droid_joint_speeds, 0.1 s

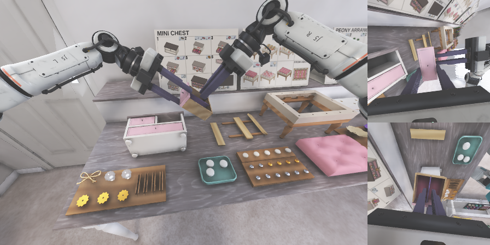R joints 97 30 -74 68 -66 87 -47, 561 -74 265, 1 56 -83, -100 0 -1, 17. L joints 94 35 -82 78 -47 64 37, 542 1 265, 0 -82 -57, 0 -57 82, 49. Torso joints 292. Base. Head 0 42. Camera 154 0 488, 74 0 -67, 0 -100 0

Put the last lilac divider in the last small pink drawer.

[0.09, 0.01, 0.04, -0.11, 0.04, 0.14, -0.04, 0.86, 0.00, 0.00, 0.00, 0.00, 0.00, 0.00, 0.00, 0.69, -0.001, 0.000, 0.000, 0.00, 0.00, 0.00]
